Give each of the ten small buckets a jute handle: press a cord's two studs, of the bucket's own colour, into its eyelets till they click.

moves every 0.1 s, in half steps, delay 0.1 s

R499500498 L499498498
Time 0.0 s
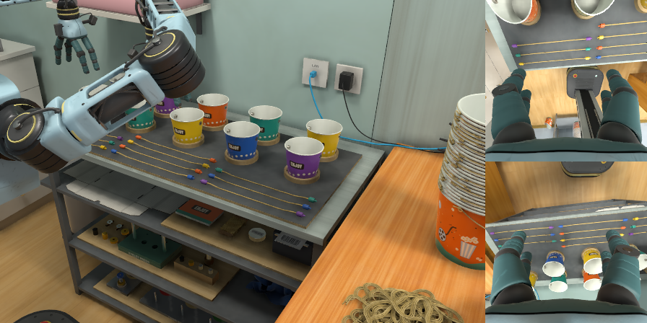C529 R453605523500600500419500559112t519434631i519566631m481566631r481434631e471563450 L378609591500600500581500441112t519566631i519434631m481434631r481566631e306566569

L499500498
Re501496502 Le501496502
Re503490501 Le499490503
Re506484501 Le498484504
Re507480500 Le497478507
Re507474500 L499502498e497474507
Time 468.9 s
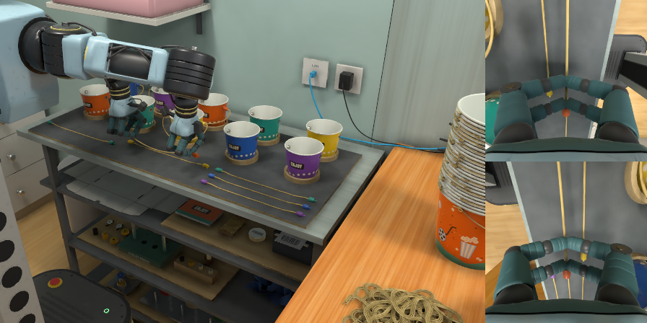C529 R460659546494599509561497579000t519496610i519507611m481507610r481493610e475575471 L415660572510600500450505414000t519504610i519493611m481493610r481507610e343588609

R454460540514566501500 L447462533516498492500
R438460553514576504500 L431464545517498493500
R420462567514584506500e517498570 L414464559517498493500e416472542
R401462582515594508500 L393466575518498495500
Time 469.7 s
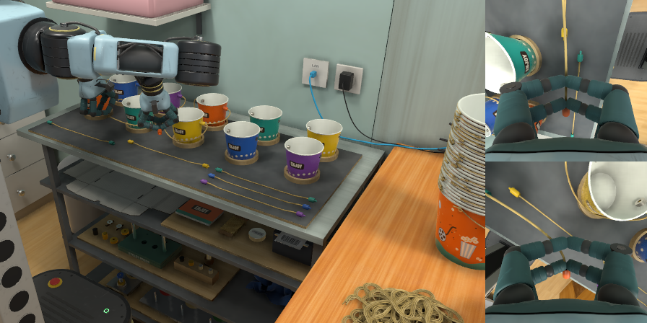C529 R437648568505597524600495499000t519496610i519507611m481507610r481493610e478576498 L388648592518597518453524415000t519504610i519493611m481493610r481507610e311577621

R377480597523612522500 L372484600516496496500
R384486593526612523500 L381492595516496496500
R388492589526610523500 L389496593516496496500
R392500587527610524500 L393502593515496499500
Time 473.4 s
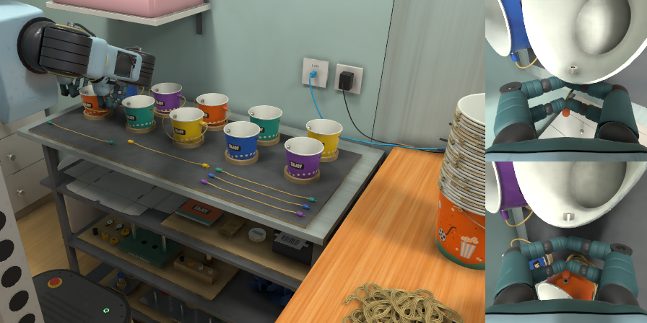C529 R396656628533585542460553425000t519496610i519507611m481507610r481493610e431599551 L357654651526583550462556426000t519504610i519493611m481493610r481507610e274576612

hold
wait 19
R503498501501490502500
R504496503501482502500
R504496503501482502500
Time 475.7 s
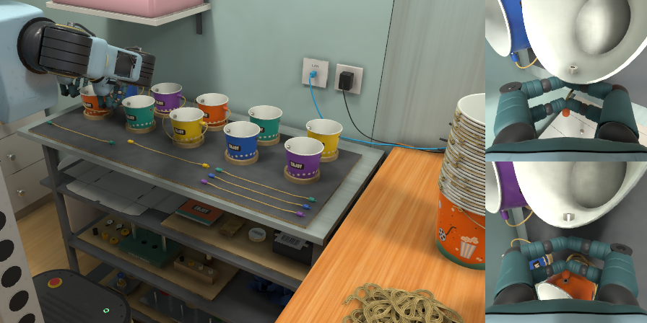C529 R396656629532585542462553424000t519496610i519507611m481507610r481493610e432599551 L357654651526583550462556426000t519504610i519493611m481493610r481507610e274576612

hold
R498498501
hold
R496500500
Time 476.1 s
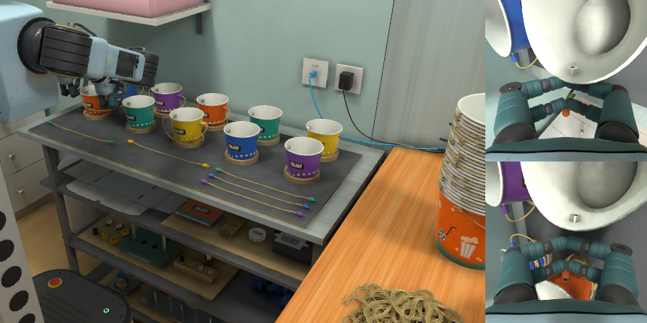C529 R396656629529585545466553422000t519496610i519507611m481507610r481493610e434599551 L357654651526583550462556426000t519504610i519493611m481493610r481507610e274576612

R494498501
R492498502
R492498502
hold
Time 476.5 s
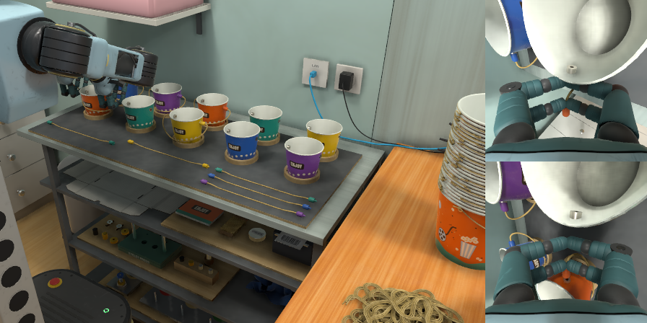C529 R395656630529585544466552422000t519496610i519507611m481507610r481493610e432599551 L357654652526583550462556426000t519504610i519493611m481493610r481507610e274576612

L503498496
hold
L504498495
hold
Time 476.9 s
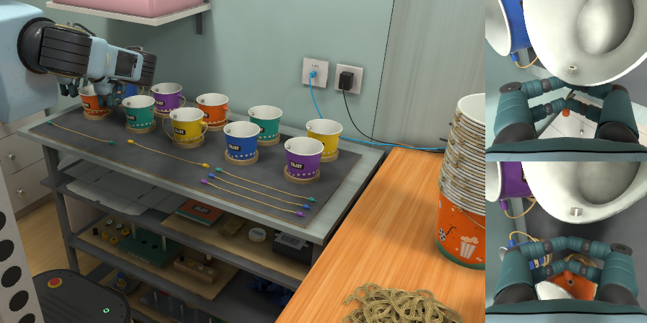C529 R395656630529585545466553422000t519496610i519507611m481507610r481493610e432599551 L356654652526583550462556426000t519504610i519493611m481493610r481507610e274576612

hold
hold
hold
hold
hold
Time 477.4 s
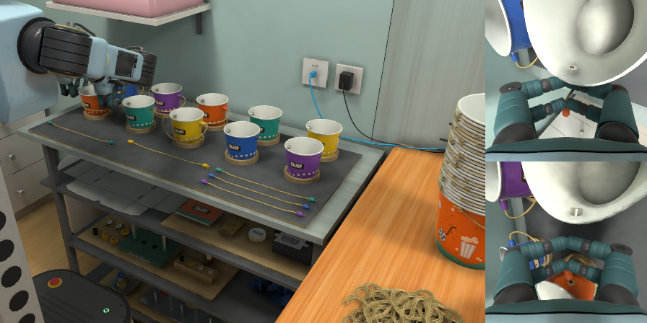C529 R395656630529585545466553422000t519496610i519507611m481507610r481493610e432599551 L357654652526583549462556426000t519504610i519493611m481493610r481507610e274576612

hold
hold
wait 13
R498496496
R495496496
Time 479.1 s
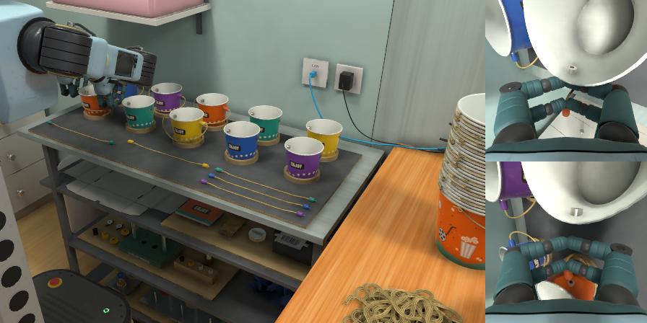C529 R395656630529585545466553422000t519496610i519507611m481507610r481493610e432599551 L357654652526583549462556426000t519504610i519493611m481493610r481507610e274576612

R494494494
hold
hold
hold
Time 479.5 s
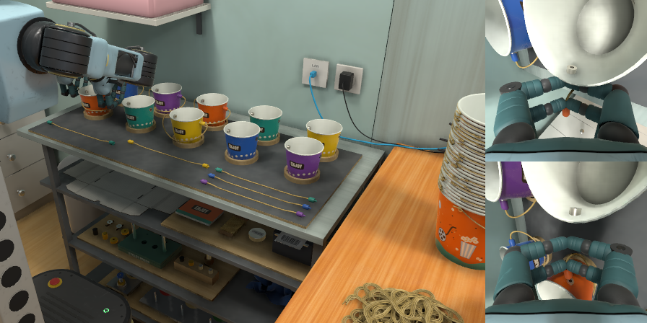C529 R395655629529585545466553422000t519496610i519507611m481507610r481493610e433599551 L357654652526583549462556426000t519504610i519493611m481493610r481507610e274576612

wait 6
R496498497
hold
hold
hold
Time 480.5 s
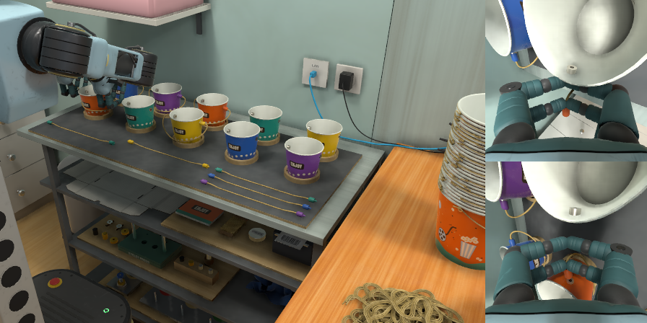C529 R395655629529585545466553422000t519496610i519507611m481507610r481493610e433599551 L357654652526583549462556426000t519504610i519493611m481493610r481507610e274576612

hold
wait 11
R495496496
hold
R493494495
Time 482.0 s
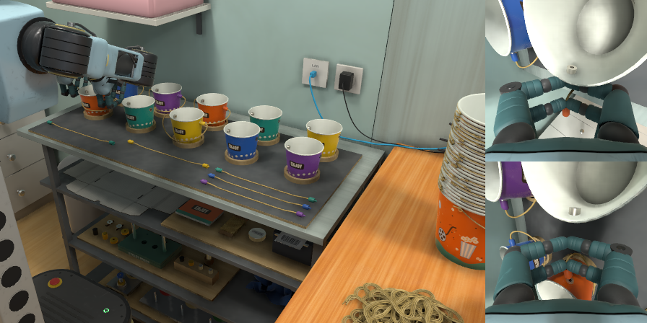C529 R394655629529585545466553422000t519496610i519507611m481507610r481493610e433599551 L357654652526583549462556426000t519504610i519493611m481493610r481507610e274576612

hold
R494494497
hold
hold
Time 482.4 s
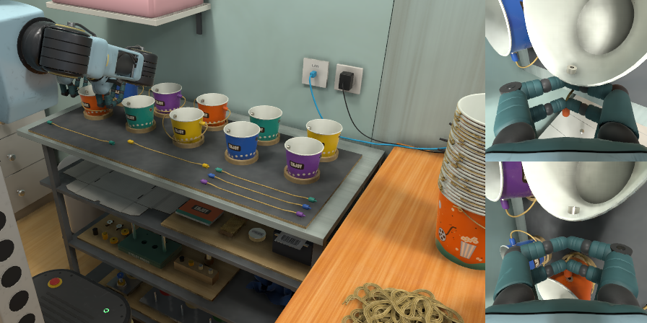C529 R394655629529585545466553422000t519496610i519507611m481507610r481493610e433599551 L356654652526583549462556426000t519504610i519493611m481493610r481507610e274576612

hold
hold
hold
hold
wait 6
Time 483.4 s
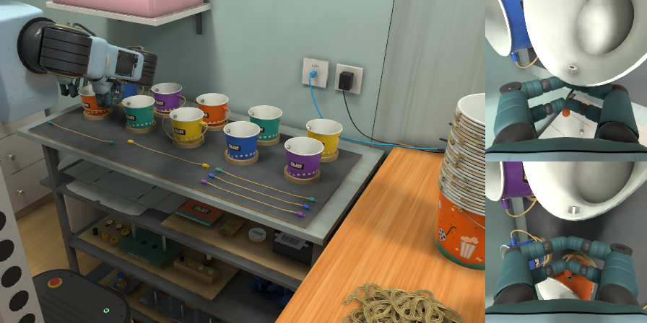C529 R394655629529585545466553422000t519496610i519507611m481507610r481493610e433599551 L356654652526583550462556426000t519504610i519493611m481493610r481507610e274576612

hold
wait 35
R500500496
R503500494 L503498496
R508500494 L501498497
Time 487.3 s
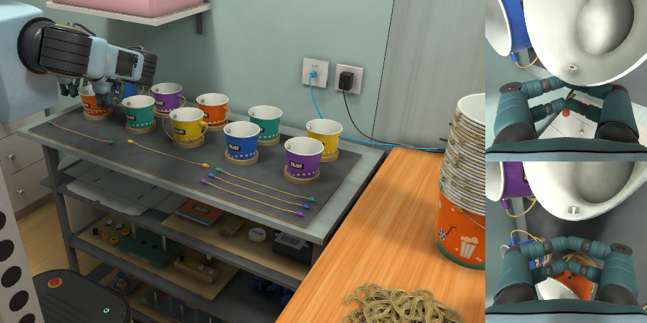C529 R394655629528585545466553422000t519496610i519507611m481507610r481493610e433599551 L357654652526583549462556426000t519504610i519493611m481493610r481507610e274576612

R510500493
hold
hold
hold
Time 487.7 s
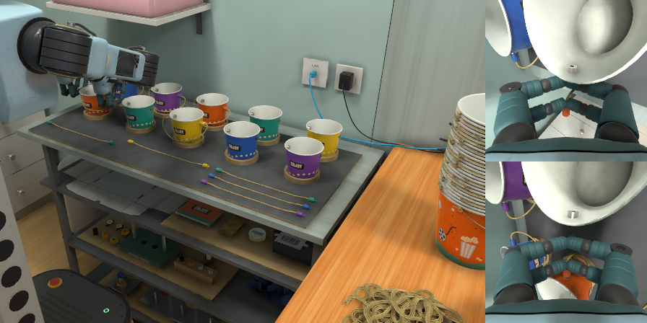C529 R395655628529585545466553422000t519496610i519507611m481507610r481494610e434599550 L357654652526583549462556426000t519504610i519493611m481493610r481507610e274576612

L499500498
hold
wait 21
R500500496502504504500 L502498499
R501502493503508505500 L503498501
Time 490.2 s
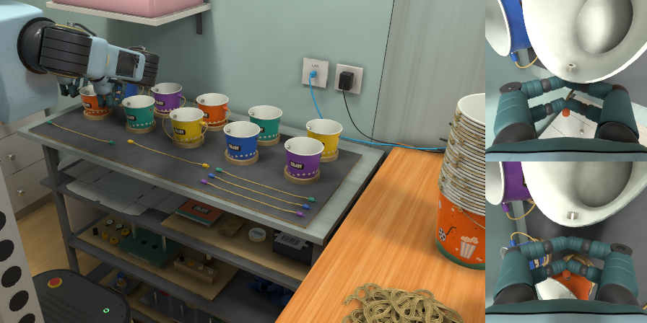C529 R395655628529585545466553422000t519496610i519507611m481507610r481494610e434599550 L356654652526583550462556426000t519504610i519493611m481493610r481507610e274576612

R500504491505512509500 L505498504
R500506491506514511500 L506496503
R498506492506514511500 L505496504
R498506492506512508500 L504496503
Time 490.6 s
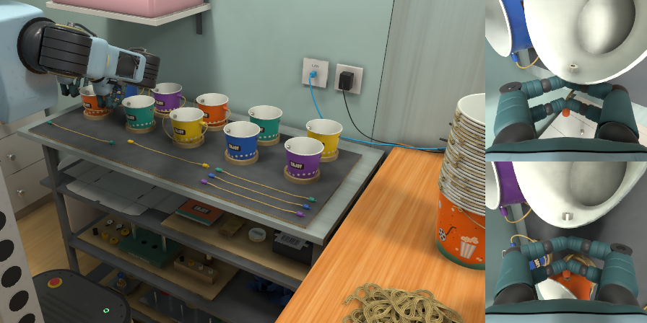C529 R395656627528585545459553425000t519496610i519507611m481507610r481494610e435600549 L357654652526583549462556426000t519504610i519493611m481493610r481507610e275576613

L503498501
hold
hold
hold
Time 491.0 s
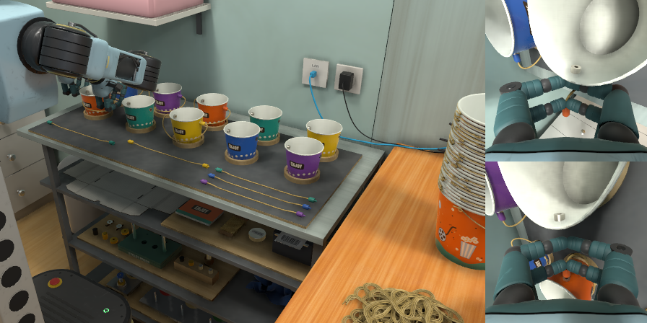C529 R395656627527585546455553428000t519496610i519507611m481507610r481494610e435601549 L357654653526583550462556426000t519504610i519493611m481493610r481507610e275576613

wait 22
R501498497
hold
hold
R499498498
R496498500
R494498501
R495498503
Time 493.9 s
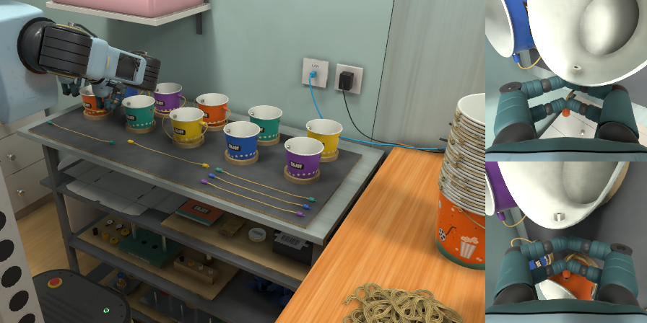C529 R395656627527585545455553428000t519496610i519507611m481507610r481494610e435601549 L357654653526583550462556426000t519504610i519493611m481493610r481507610e275576613

R495498503
L503498496
R497498499
L504498495
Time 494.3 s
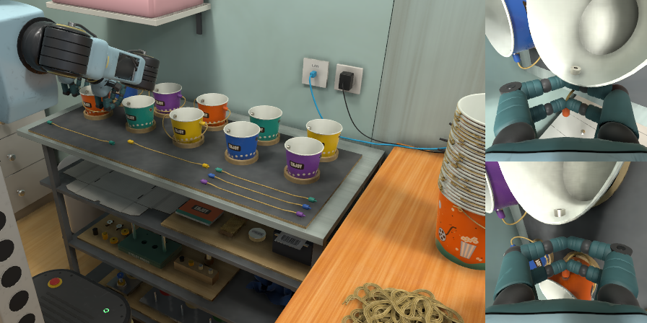C529 R394656627527585545455553428000t519496610i519507611m481507610r481494610e434601549 L357654653526583550462556426000t519504610i519493611m481493610r481507610e275576613

hold
hold
hold
hold
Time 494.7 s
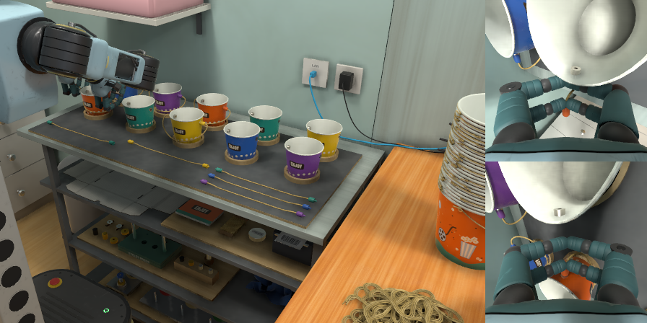C529 R394656627527585546455553428000t519496610i519507611m481507610r481494610e434601549 L358654653526583549462556426000t519504610i519493611m481493610r481507610e275576613

hold
hold
hold
hold
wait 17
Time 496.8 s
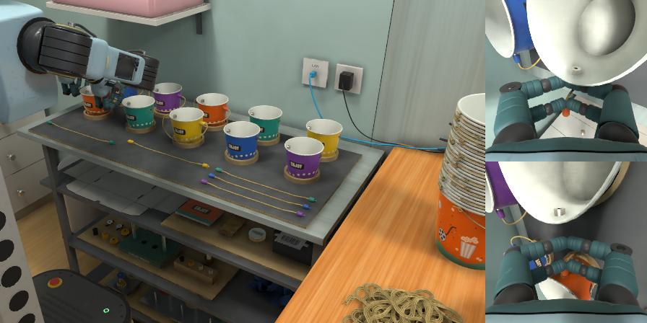C529 R394656627527585546455553428000t519496610i519507611m481507610r481494610e434601549 L358654653526583549462556426000t519504610i519493611m481493610r481507610e275576613

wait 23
R503500496
R506500494 L501500497
R510498493
R511498492 L499500498
hold
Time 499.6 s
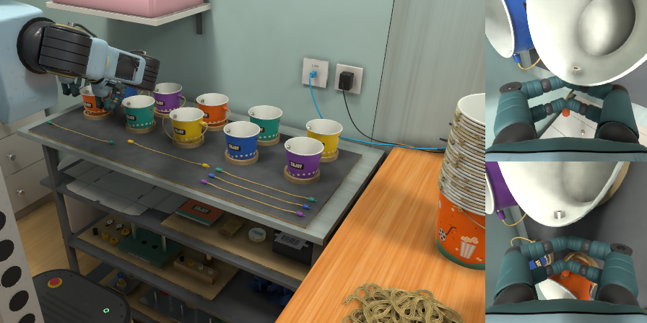C529 R395656627527585546455553428000t519496610i519507611m481507610r481494610e435601549 L358654653526583549462556426000t519504610i519493611m481493610r481507610e275576613

hold
hold
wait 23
R502500499501496502500
R502500504501492502500 L500498496
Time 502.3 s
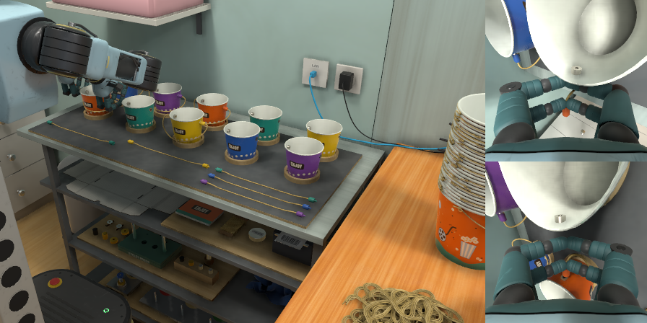C529 R395656627527585546455553428000t519496610i519507611m481507610r481494610e435601549 L357654653526583550462556426000t519504610i519493611m481493610r481507610e275576613

R504500507502486504500 L499498494
R505498509502482504500 L496498493
R505498509502482504500 L496498493
R504498507502484504500
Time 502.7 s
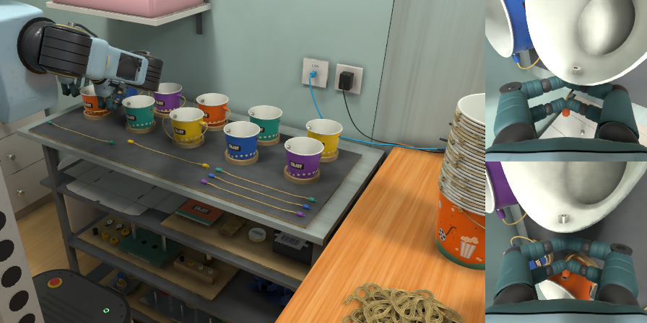C529 R396656628523585548459553426000t519496610i519507611m481507610r481494610e438601548 L357654652526583549462556426000t519504610i519493611m481493610r481507610e274576612

hold
hold
hold
hold
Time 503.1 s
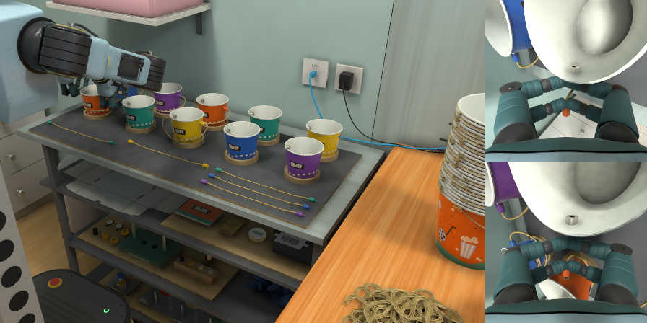C529 R396656629519585549463553424000t519496610i519507611m481507610r481494610e439601547 L357654652526583549462556426000t519504610i519493611m481493610r481507610e274576612

hold
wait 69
R499498494 L497496495
R495498487 L496494493
R492496477 L492492489
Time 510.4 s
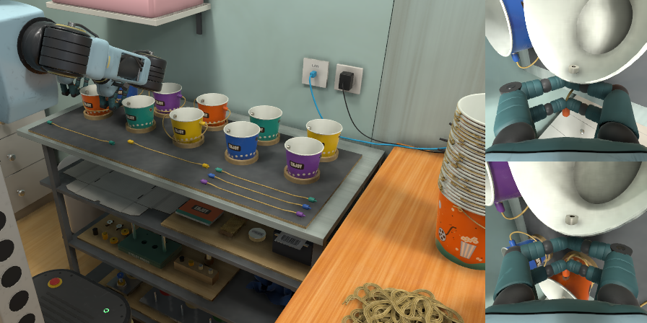C529 R396656629519585549463553424000t519496610i519507611m481507610r481494610e439601547 L357654652526583549462556426000t519504610i519493611m481493610r481507610e274576612

R489494467 L487490484
R487488459498496496500 L479488477498500501500
R485480454494492492500 L467486468496500502500
R481468447487482484500 L457482453492500502500
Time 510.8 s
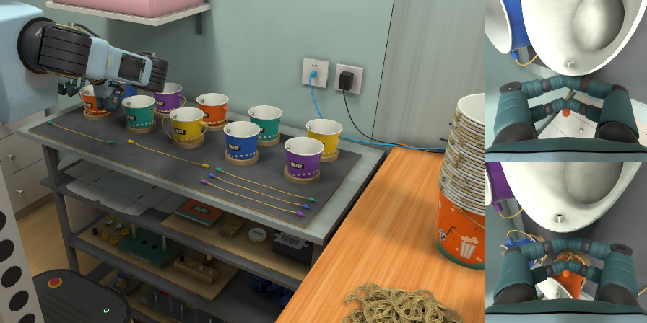C529 R394655623519585549465553423000t519496610i519507611m481507610r481494610e441601546 L354652649525583549462555426000t519504610i519493611m481493610r481507610e271576610

R480460441482474478500 L446478440488500504500
R482458440478464475500 L446476436487500505500
R485462442477456474500 L453478437485500506500
R490470447475446475500 L463482443485500506500
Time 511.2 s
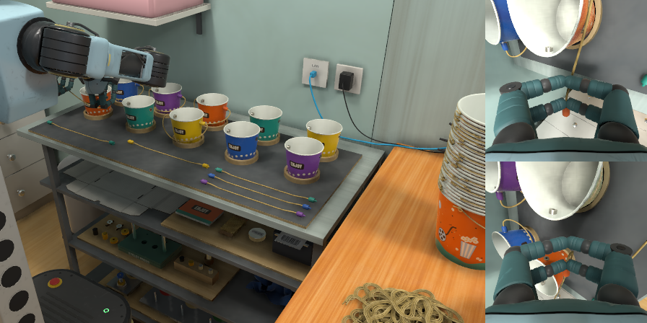C529 R391650615522587545481549415000t519496610i519507611m481507610r481494610e442598547 L346649641524586544461551423000t519504610i519493611m481493610r481507610e264575605

R493478452473436476500 L472486447485502506500
R494482454471424475500 L476488451485502506500
R494486458471414475500 L477488453487504505500
R494486463473406474500 L479488457487504505500
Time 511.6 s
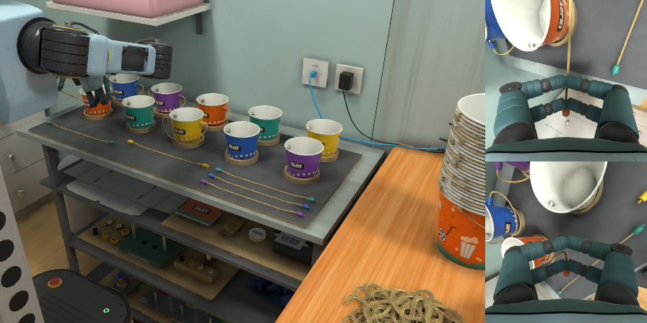C529 R389646608519590540519536409000t519496610i519507611m481507610r481494610e444593547 L341647633522590537459543420000t519504610i519493611m481493610r481507610e258574600

R493490465473400474500 L484490461487504505500
R495492469475398475500 L488492465485504506500
R496496475475398475500 L492494472485504506500
R497500481476398476500 L495498478485504506500
